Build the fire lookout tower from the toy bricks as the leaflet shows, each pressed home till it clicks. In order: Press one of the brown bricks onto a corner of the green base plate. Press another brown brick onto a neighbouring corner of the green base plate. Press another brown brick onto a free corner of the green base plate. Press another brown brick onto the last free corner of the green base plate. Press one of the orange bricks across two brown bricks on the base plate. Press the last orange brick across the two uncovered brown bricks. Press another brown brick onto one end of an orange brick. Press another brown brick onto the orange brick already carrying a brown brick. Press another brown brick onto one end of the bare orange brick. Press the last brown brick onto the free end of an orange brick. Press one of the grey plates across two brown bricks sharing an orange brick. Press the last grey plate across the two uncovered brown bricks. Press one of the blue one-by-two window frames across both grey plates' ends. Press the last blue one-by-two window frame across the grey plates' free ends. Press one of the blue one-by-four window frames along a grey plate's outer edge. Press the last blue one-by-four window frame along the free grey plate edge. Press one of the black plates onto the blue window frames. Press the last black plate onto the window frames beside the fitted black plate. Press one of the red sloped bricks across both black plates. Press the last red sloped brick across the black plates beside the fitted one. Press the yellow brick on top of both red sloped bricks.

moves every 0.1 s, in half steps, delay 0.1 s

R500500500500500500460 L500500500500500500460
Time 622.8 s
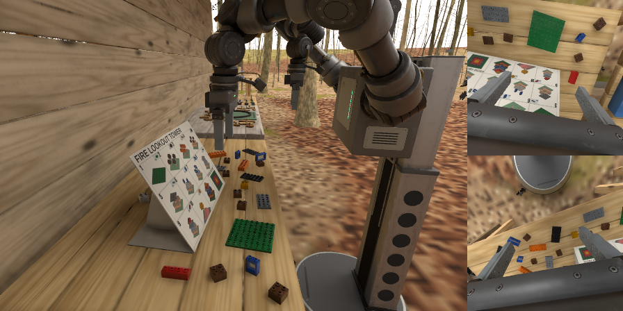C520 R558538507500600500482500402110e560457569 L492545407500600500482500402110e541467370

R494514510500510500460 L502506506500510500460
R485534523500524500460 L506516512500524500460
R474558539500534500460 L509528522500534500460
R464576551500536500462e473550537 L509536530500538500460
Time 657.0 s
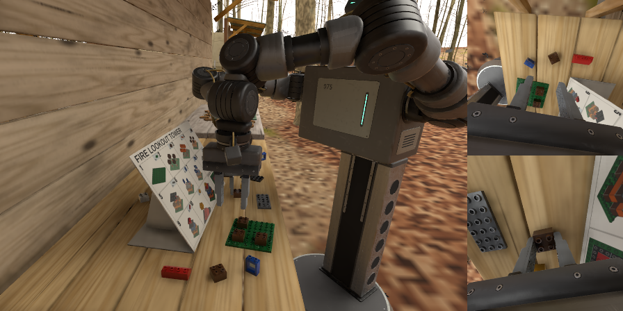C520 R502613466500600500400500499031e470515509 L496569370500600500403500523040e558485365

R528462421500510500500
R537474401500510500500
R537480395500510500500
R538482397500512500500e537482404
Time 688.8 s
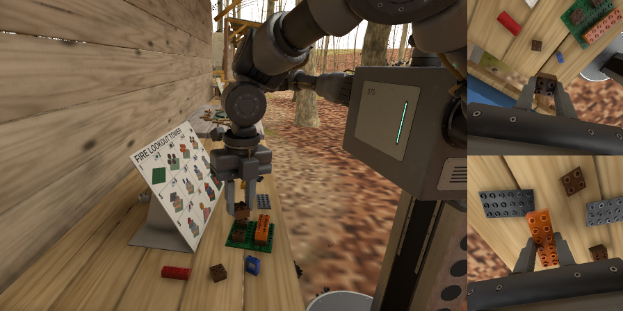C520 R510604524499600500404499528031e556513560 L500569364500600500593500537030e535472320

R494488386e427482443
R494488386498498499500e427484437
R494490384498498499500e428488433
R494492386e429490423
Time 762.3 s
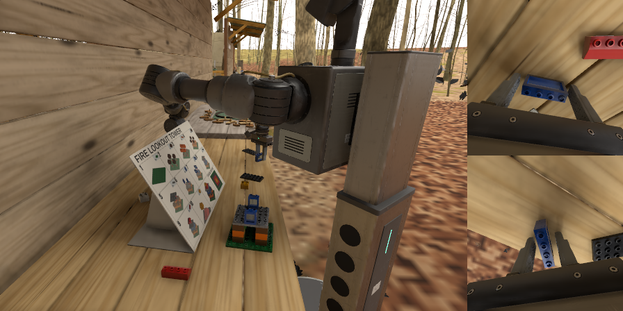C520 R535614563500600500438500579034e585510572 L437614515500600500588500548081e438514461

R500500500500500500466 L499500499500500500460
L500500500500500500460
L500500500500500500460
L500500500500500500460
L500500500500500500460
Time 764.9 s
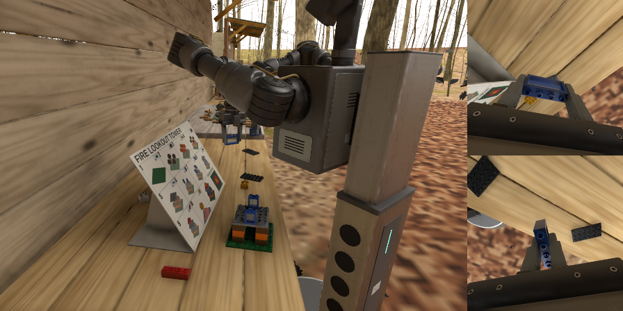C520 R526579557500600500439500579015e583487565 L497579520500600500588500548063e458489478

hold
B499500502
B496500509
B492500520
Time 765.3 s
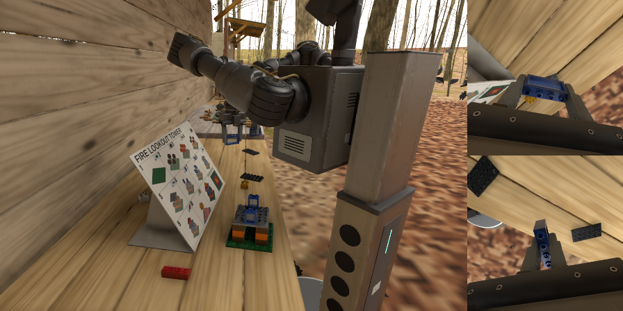C520 R526579557500600500439500579015e583487565 L497579520500600500588500548063e458489477

R499498496 L499500496 B488500531
B485499541
B481499549
R499498498 B477499557
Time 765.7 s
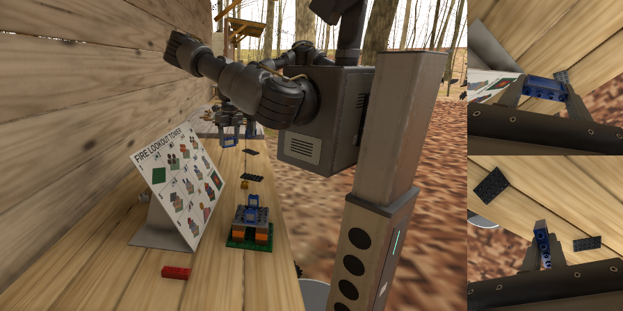C520 R518579548500600500432500574015e574487561 L493579508500600500583500555063e457489463

R499498498 L501498497 B475499563
B473498570
B471498575
R499500498500498500500 B469498578
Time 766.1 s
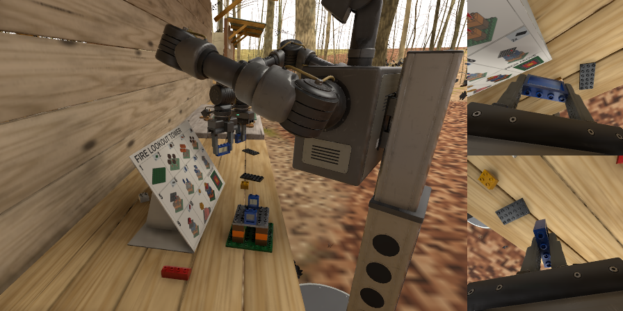C520 R505579526500600500420500560015e557487549 L487579482500600500572500570063e461489431

B468498579
B469498580
B469498580
L500500500 B470498578
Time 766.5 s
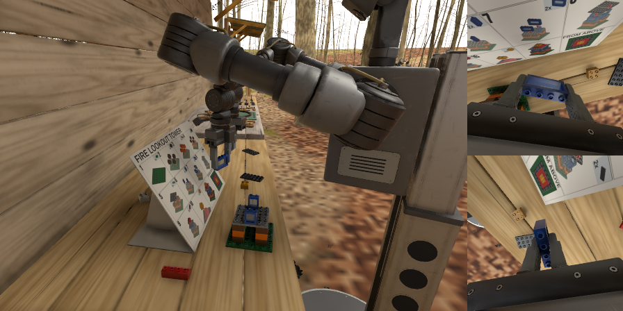C520 R495579495500600500408500538015e540487530 L488579448500600500553500585063e474489392

B471498574
B473498570
B476498562
B479498554
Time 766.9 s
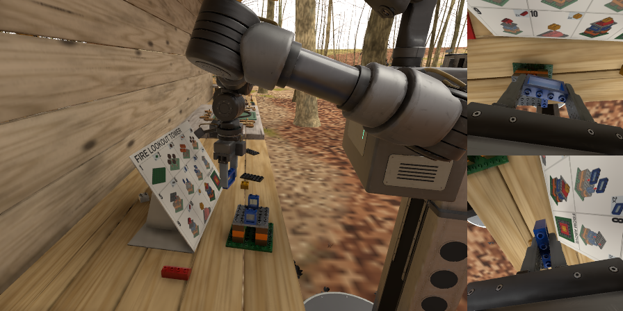C520 R492579464500600500401500516015e528487508 L496579417500600500533500594063e495489359

R500502504 B481499546
L500500504 B485499537
B490499527
R499500504 L499500504 B494499518
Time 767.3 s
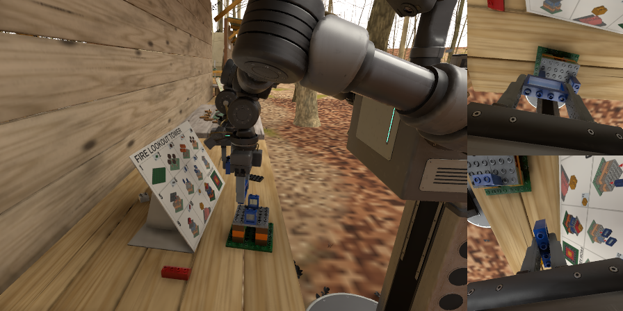C520 R494579445500600500400500502015e524487494 L505579399500600500519500598063e512489342

R497500506500502500500 L497502504
hold
R500500502
hold
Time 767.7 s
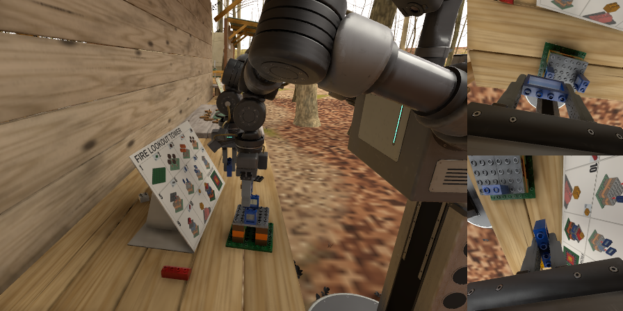C520 R495579441500600500400500500015e523487492 L506579396500600500516500599063e515489339

hold
hold
hold
hold
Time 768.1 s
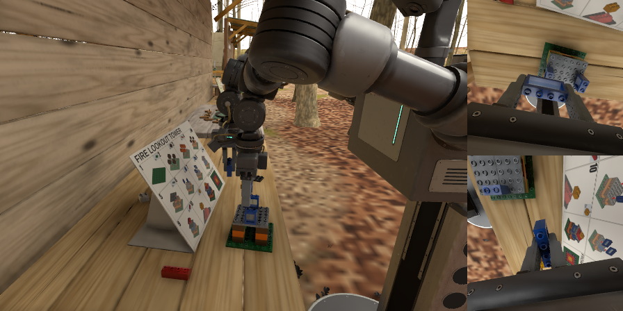C520 R495579441500600500400500500015e523487491 L506579396500600500516500599063e515489339

L481500482e507482493 B500500500
L458500460e510478477
L434498439
L423500429
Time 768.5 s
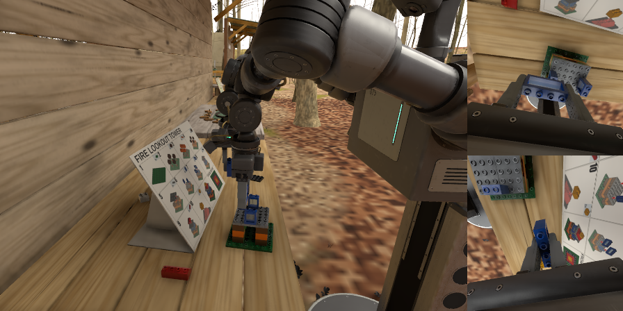C520 R495579441500600500400500500015e523487491 L503579392500600500516500599063e517486337

L419500429
L427500434
L443498447
L456498460
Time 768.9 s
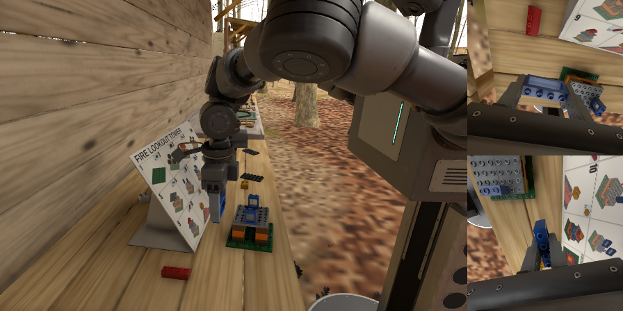C520 R494579441500600500400500500015e523487491 L487579378501600500516500599063e517487329

L475500479
L491500492
hold
hold
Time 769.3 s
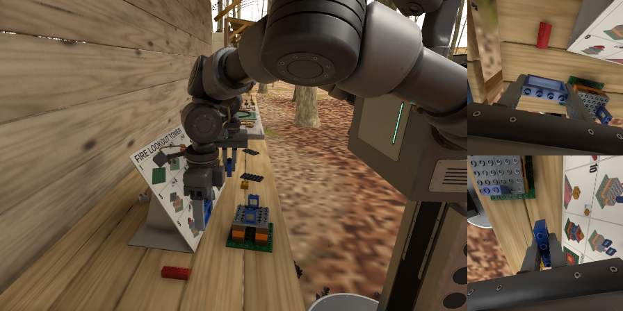C520 R495579441500600500400500500015e523487491 L481579373500600500516500599063e518488328

hold
R503500496
R513498482500504500500
R529498463500508500500
R545496443500508500500
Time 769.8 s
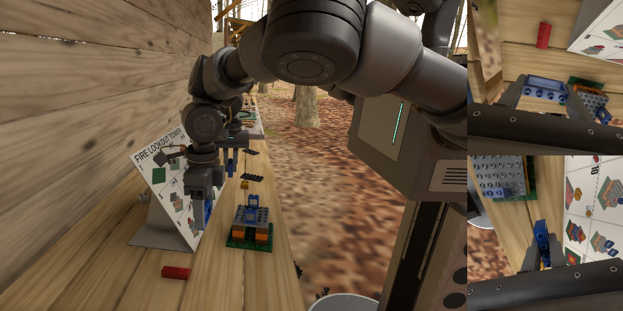C520 R496579439500600500400500502015e523487491 L481579373500600500516500599063e518488328

R553496430500508500500
R559496421500508500500
R561498420500510500500
R561498420500510498500
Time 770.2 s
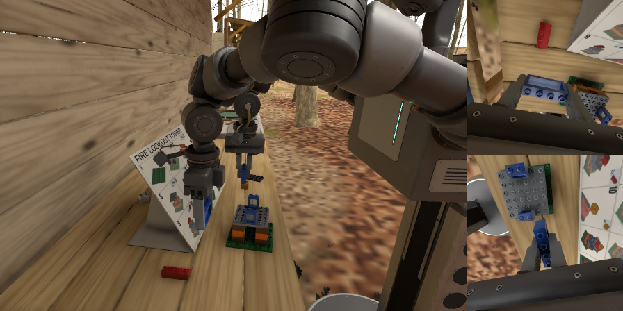C520 R507578425499600500400499508015e522487482 L481579373500600500516500599063e518488328

R559498421500510498500
R556506429500508500500
R545518443498508500500
R527530464498508500500
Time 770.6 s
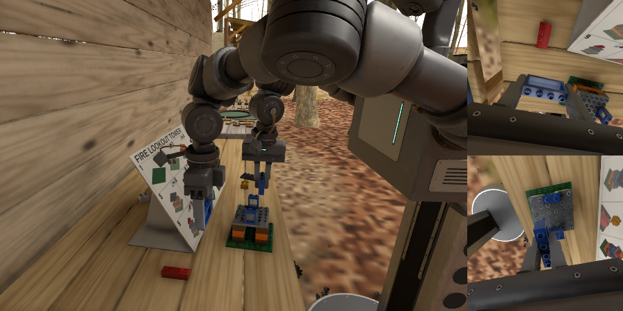C520 R519579410500600501401500514015e522487468 L481579373500600500516500599063e518488328

R511534486
R502526498
hold
hold
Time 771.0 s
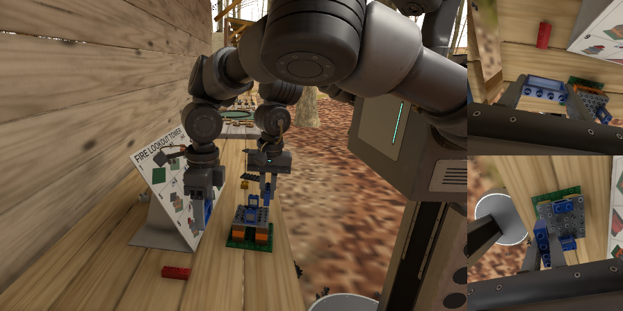C520 R521584406500600500402500517015e521492463 L481579373500600500516500599063e518488328

hold
R500514500500502500500
R500532500
R500540498
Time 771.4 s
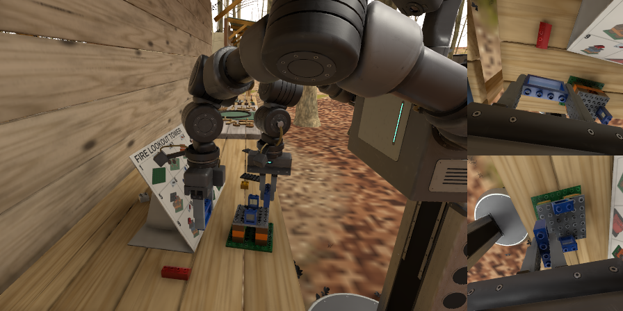C520 R521586406500600500402500518015e521493463 L481579373500600500516500599063e518488328

R500538498
R502532500
R502526500
R500520500
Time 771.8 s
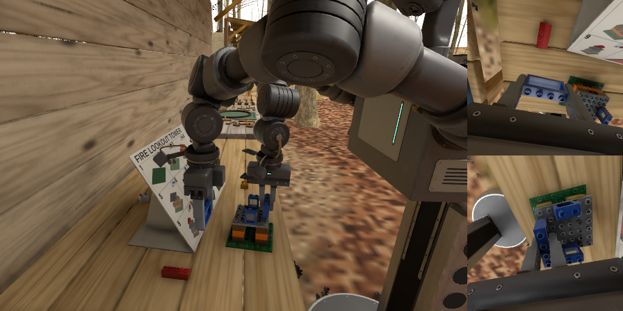C520 R521593406500600500402500518015e519499462 L481579373500600500516500599063e518488328

R500514500
R500508500
R502502498
R502500500
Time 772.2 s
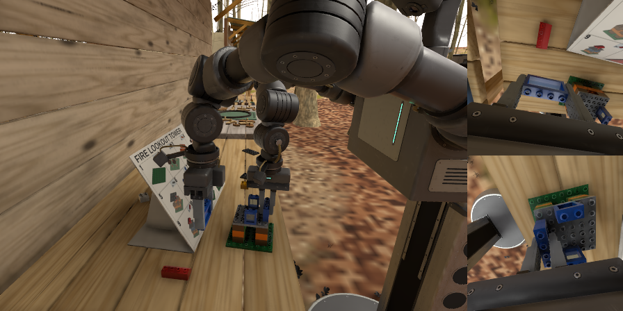C520 R521596406500600500402500518015e519501462 L481579373500600500516500599063e518488328

R502500502
R499500504
R497502504
R496502499
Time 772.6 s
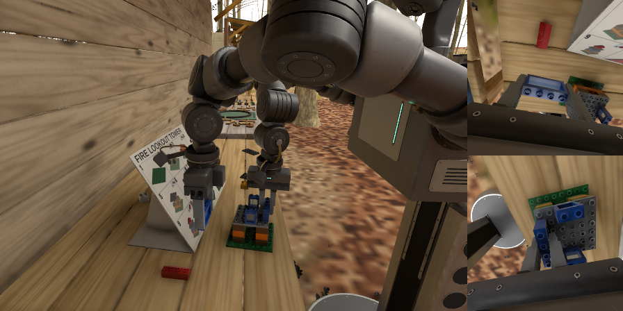C520 R521596406500600500402500518015e519501462 L481579373500600500516500599063e518488328

R498504498
R500512498
R502520498
hold
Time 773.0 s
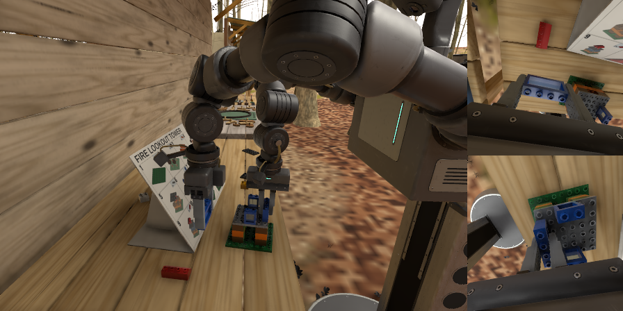C520 R521597406500600500402500518015e519501462 L481579373500600500516500599063e518488328

hold
R502508500e500500498
R502502500e502492498
Re502494498
hold
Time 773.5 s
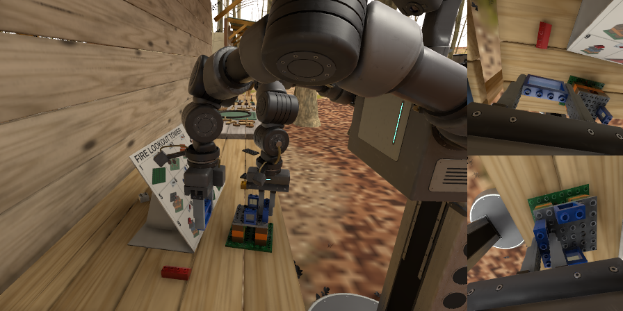C520 R521597406500600500402500518015e519501461 L481579373500600500516500599063e518488328

hold
hold
hold
R500500500
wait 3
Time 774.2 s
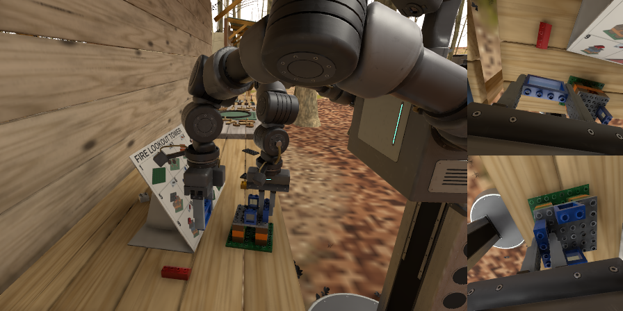C520 R521597406500600500402500518015e519500461 L481579373500600500516500599063e518488328

R500500500500500500540
R500500500500500500540
R500500500500500500540
R500500500500500500540
R500500500500500500540
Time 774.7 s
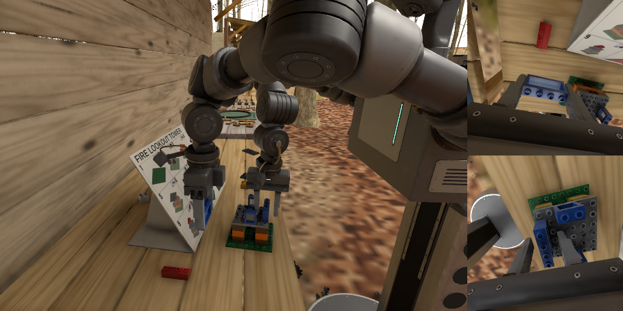C520 R521597406500600500402500518049e519501461 L481579373500600500516500599063e518488328

R500500500500500500540
R500500500500500500537
hold
hold
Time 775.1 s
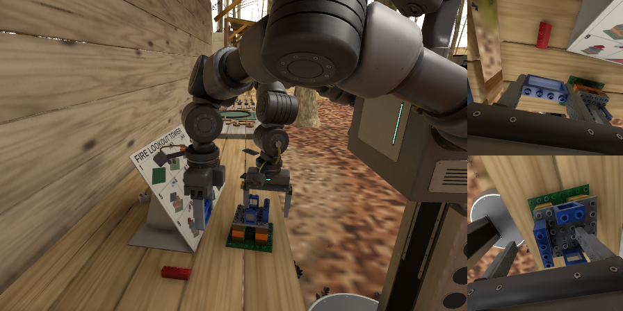C520 R521597406500600500402500518106e519501461 L481579373500600500516500599063e518488328

hold
R502490500 L502500502
R502466500 L504500509
R501440504 L509500516
R500418512500502500500 L513498521
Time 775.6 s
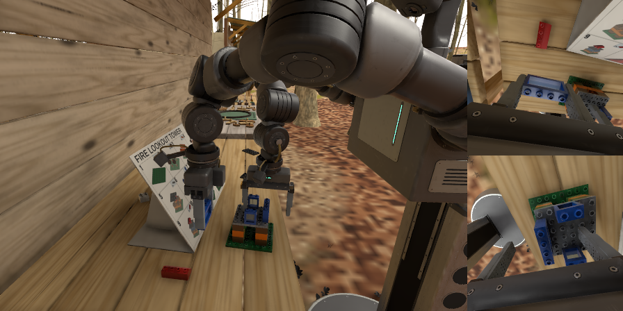C520 R521594406500600500402500518107e520499462 L482579374500600500516500599063e518488328

R500420533500506500500 L514498525
R498448569500508500500 L515498529
R499484597500508500500 L517498531
R496508611500508500500 L518498536
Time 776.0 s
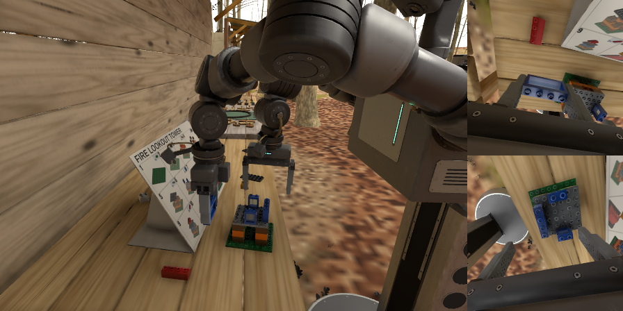C520 R521580413500600500402500521107e521488470 L484579378500600500516500599063e517488331

R498516611500508498500 L518498538500502500500
R499520608500508498500e509508599 L520498538
R499520608502508500500 L522498536
R499520608502508500500 L522498536
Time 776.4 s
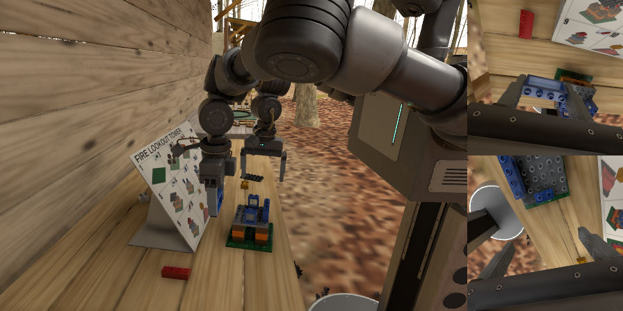C520 R520582435500600499404500527107e522490492 L488578386500600500517500599063e516488335

R498522609500508500500 L520498536
R498522609500508500500 L520498538
R498522609500508500500 L520498536
R499520608502508500500 L522498536
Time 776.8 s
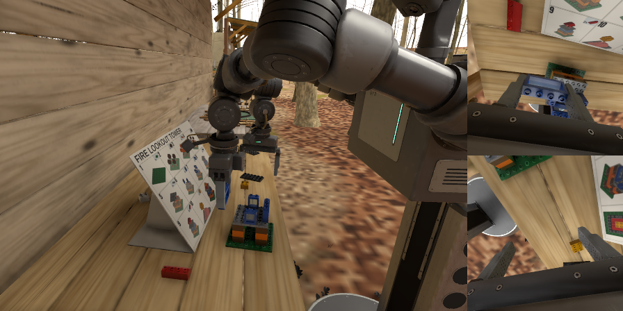C520 R520587457500600499405500532107e527493513 L492578393500600500517500599063e516488340

R499520608502508500500e549514590 L520498536
R499520608502508500500e553516587 L520498536
R497520609500508500500e560518586 L520498536
R497522607500508500500e561524580 L520500536
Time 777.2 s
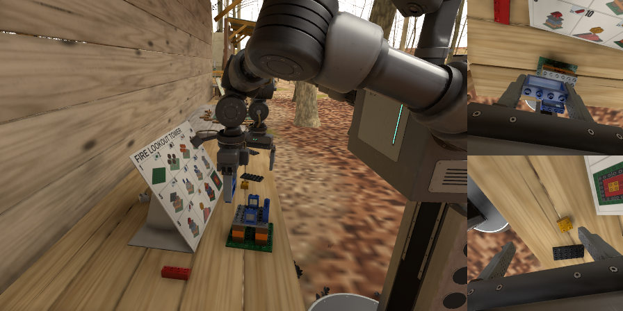C520 R520591479500600500407500537107e537497532 L496578400500600500517500599063e516488346

R498526603500508500500e560524572 L518502534500502500500
R499532595502508500500e552526558 L515506529
R499536575502508500500 L512510524
R500542547502506500500 L509516516
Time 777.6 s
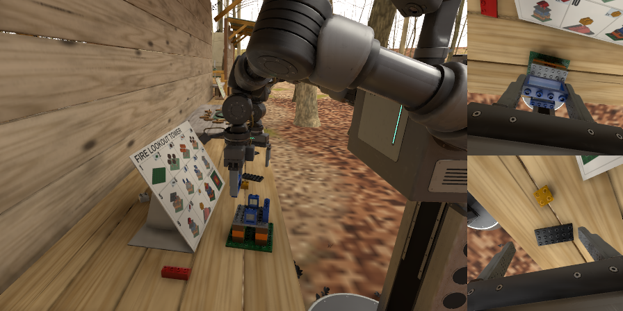C520 R519596500500600500409500542107e549502547 L500578407500600500518500598063e516488352

R498538522500504500500 L506522509
R499522506 L504528503
L500526500
L500514500
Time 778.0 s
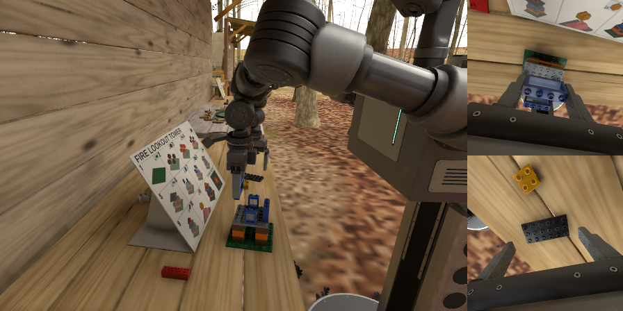C520 R519604507500600500411500545107e551507550 L501582410500600500518500598063e515491354

hold
hold
R500518500500500500503 L500516498
R498538500 L500532498500502500500
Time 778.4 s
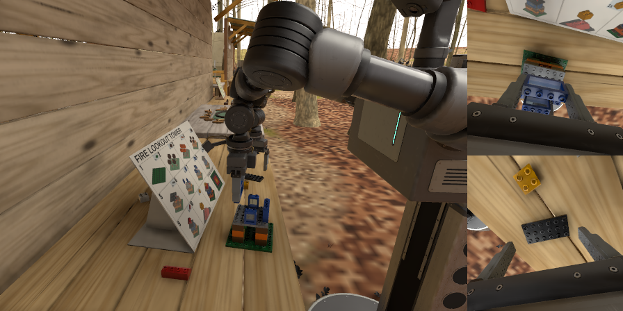C520 R519603507500600500411500545107e551507550 L501584410500600500518500598063e514492354

R498550500 L500542498
R498548500 L500540500e495520505
R500540500 L502534500
R502528498 L500524500
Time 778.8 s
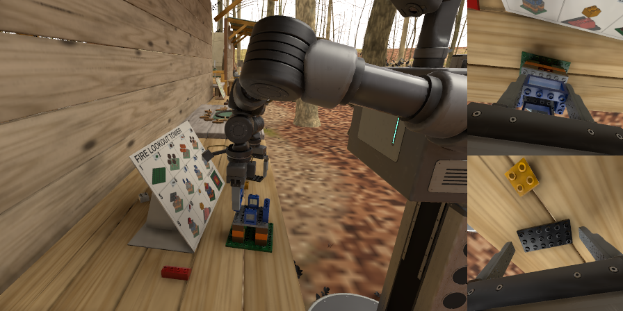C520 R518612507500600500411500545110e549512549 L501591410500600500519500598063e513497355

R500514500 L500518500
L500514498
R500500498 L502508500
hold
